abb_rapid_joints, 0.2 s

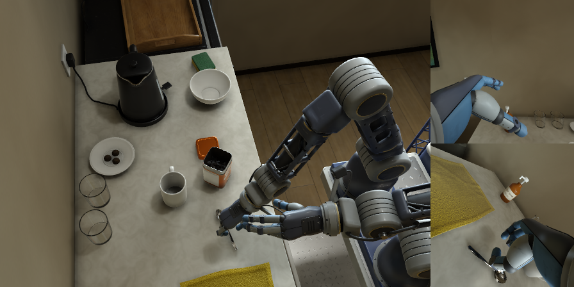R joints 0 22 8 134 -14 -16 8, 640 -46 84, 4 6 -100, 97 24 5, 13, tips 14 21 91, 14 58 92, 5 36 62, -8 33 56. L joints -11 -21 -3 137 -8 -15 53, 608 49 417, 63 -56 -55, -78 -46 -42, 81, tips 13 11 103, 20 -89 104, 5 -89 105, -8 -34 56. Torso joints 578. Camera 769 359 1178, -11 -54 -84, -98 18 1
T_ROB_R: MoveAbsJ [-0.3,22.3,7.8,133.9,-13.8,-16.0,8.1], vmax, fine, tool0;
T_ROB_R: g_MoveTo 13.4;
T_ROB_R: Set_thumb [14.1,21.1,90.7];
T_ROB_R: Set_index [14.3,58.0,91.8];
T_ROB_R: Set_middle [4.8,36.4,62.4];
T_ROB_R: Set_ring [-8.3,33.4,55.8];
T_ROB_L: MoveAbsJ [-10.6,-21.3,-3.4,137.0,-7.6,-15.2,53.3], vmax, fine, tool0;
T_ROB_L: g_MoveTo 80.6;
T_ROB_L: Set_thumb [12.6,10.6,103.2];
T_ROB_L: Set_index [19.8,-88.9,104.3];
T_ROB_L: Set_middle [5.3,-89.4,105.3];
T_ROB_L: Set_ring [-8.2,-33.6,55.6];
Set_torso [577.6];

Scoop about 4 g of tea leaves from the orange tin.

T_ROB_R: MoveAbsJ [-5.6,28.3,1.9,135.0,-9.9,-22.7,3.2], vmax, fine, tool0;
T_ROB_R: g_MoveTo 13.6;
T_ROB_R: Set_thumb [14.3,20.8,90.8];
T_ROB_R: Set_index [14.1,57.4,91.7];
T_ROB_R: Set_middle [4.7,36.4,62.5];
T_ROB_R: Set_ring [-8.3,33.4,55.9];
T_ROB_L: MoveAbsJ [-10.7,-21.3,-3.5,137.0,-7.6,-15.2,53.3], vmax, fine, tool0;
T_ROB_L: Set_thumb [12.6,10.3,103.3];
T_ROB_L: Set_index [19.9,-89.0,104.3];
T_ROB_L: Set_middle [4.9,-89.5,105.3];
T_ROB_L: Set_ring [-8.0,-33.2,56.1];
